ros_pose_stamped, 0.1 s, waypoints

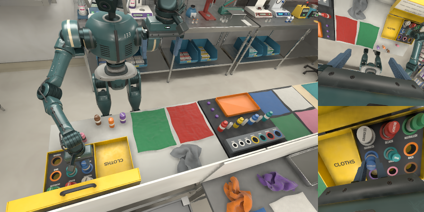R 610 -255 108, 13 0 -99, 0 -100 0, 26. L 480 115 620, 0 0 -100, 0 -100 0, 110. Base. Camera 962 -88 961, -57 28 -77, 30 95 13
right_pose: {position: {x: 0.6099, y: -0.2548, z: 0.1075}, orientation: {x: -0.998, y: 0.002, z: -0.067, w: 0.001}}
right_gripper: {position: 0.0259}
left_pose: {position: {x: 0.4798, y: 0.1153, z: 0.6196}, orientation: {x: 1.000, y: 0.001, z: 0.000, w: 0.000}}
left_gripper: {position: 0.1100}
base: {forward: 0.0000, left: 0.0000, turn_left: 0.000}

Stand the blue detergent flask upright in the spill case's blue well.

right_pose: {position: {x: 0.6099, y: -0.2548, z: 0.1025}, orientation: {x: -0.997, y: 0.005, z: -0.072, w: 0.000}}
right_gripper: {position: 0.0217}
left_pose: {position: {x: 0.4799, y: 0.1153, z: 0.6195}, orientation: {x: 1.000, y: 0.001, z: 0.001, w: 0.000}}
base: {forward: -0.0004, left: 0.0000, turn_left: 0.000}
